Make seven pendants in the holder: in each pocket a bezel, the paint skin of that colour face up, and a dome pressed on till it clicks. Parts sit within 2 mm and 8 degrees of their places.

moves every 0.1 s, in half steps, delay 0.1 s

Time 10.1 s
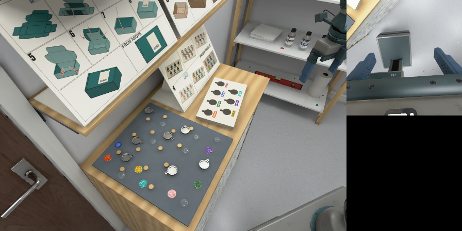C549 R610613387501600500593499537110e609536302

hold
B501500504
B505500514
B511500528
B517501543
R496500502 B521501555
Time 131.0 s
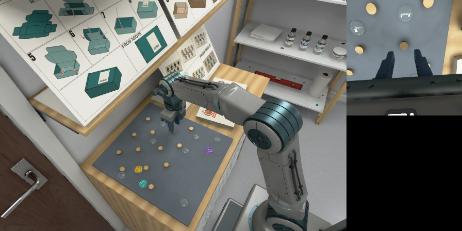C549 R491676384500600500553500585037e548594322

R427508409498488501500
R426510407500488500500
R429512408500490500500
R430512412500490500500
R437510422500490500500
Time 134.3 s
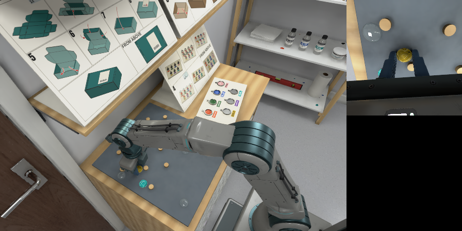C549 R458685344500600501537500593029e534598311

R519470514
R540482529
R561486546
R576486557
R586486564
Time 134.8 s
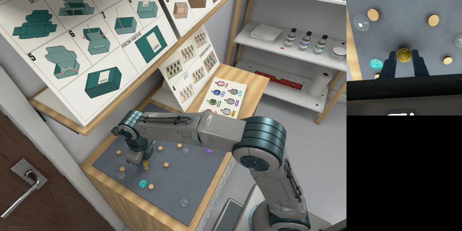C549 R465680349499600500537500593029e541595312

R588486565
R587486563
R588488565
R588490565
R586492566
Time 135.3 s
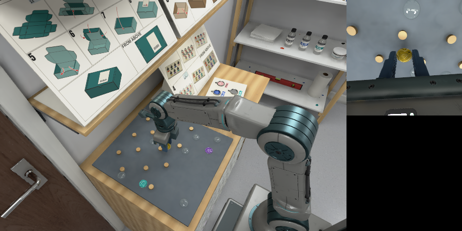C549 R487676365499600500537500593029e554590315

R588494565
R588496565
R589496567
R588496565
R588498565
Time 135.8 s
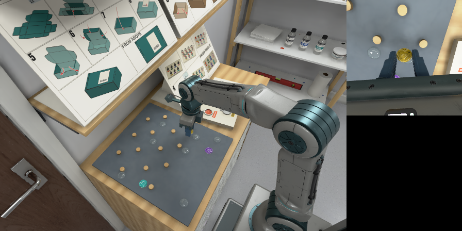C549 R510675381500600500537500593029e562589317

R588500565
R587502567
R589504567
R586504564
R581504559
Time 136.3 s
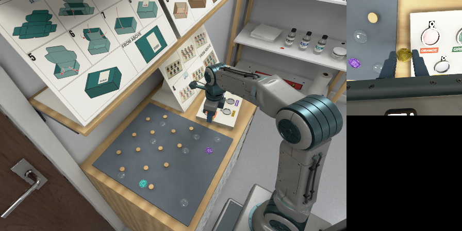C549 R535675399500600499537501593029e565589323

R569504551
R557506543e490508522
R539504531
R526502520
R515502511
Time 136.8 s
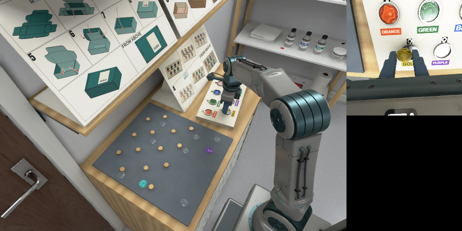C549 R550676410500600499537501593029e563591328

R507500506
R503500501
hold
hold
hold
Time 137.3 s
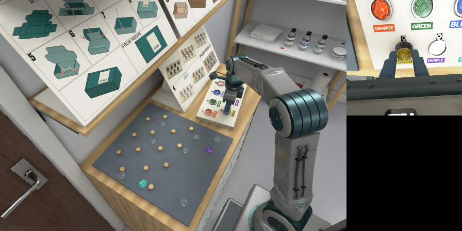C549 R552676411500600500537500593029e563591329

R500510500501500502500
R500520500
R500522500
R500514500
hold
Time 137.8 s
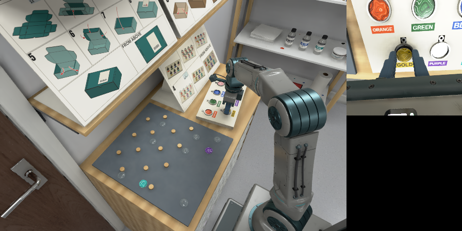C549 R552680411499600500537500593029e563591329

hold
hold
R498500501502500499510
R498500501502500499508
R500500500
hold
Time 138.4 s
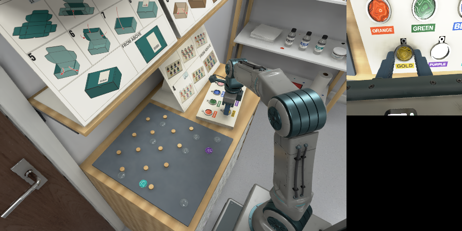C549 R552680411499600501537499593037e563591329

R502492499
R500478500
R493474490
R485484469
R473496446
